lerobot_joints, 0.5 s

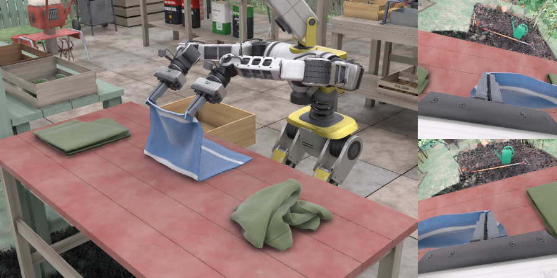R joints 92 40 -78 100 46 -72 60, 617 -153 1029, 83 4 -56, 5 -100 0, 4. L joints 109 21 -99 93 51 -74 83, 608 52 1032, 83 4 -55, 5 -100 0, 4. Torso joints 318. Base. Camera 1484 1305 1609, -55 -73 -40, -79 61 -3
{"right_j1.pos": 91.9, "right_j2.pos": 39.7, "right_j3.pos": -78.4, "right_j4.pos": 100.0, "right_j5.pos": 46.1, "right_j6.pos": -72.1, "right_j7.pos": 60.4, "right_grip.pos": 3, "left_j1.pos": 108.6, "left_j2.pos": 20.7, "left_j3.pos": -99.4, "left_j4.pos": 93.3, "left_j5.pos": 51.2, "left_j6.pos": -74.5, "left_j7.pos": 83.4, "left_grip.pos": 4, "t1.pos": 317.8, "forward.pos": 0.0, "left.pos": 0.0, "turn_left.pos": 0.0}

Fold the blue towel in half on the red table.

{"right_j1.pos": 87.7, "right_j2.pos": 44.1, "right_j3.pos": -79.4, "right_j4.pos": 109.8, "right_j5.pos": 38.7, "right_j6.pos": -72.1, "right_j7.pos": 67.3, "right_grip.pos": 0, "left_j1.pos": 107.3, "left_j2.pos": 22.3, "left_j3.pos": -102.6, "left_j4.pos": 102.8, "left_j5.pos": 43.8, "left_j6.pos": -77.3, "left_j7.pos": 92.8, "left_grip.pos": 3, "t1.pos": 317.9, "forward.pos": 0.3, "left.pos": 0.0, "turn_left.pos": 0.0}
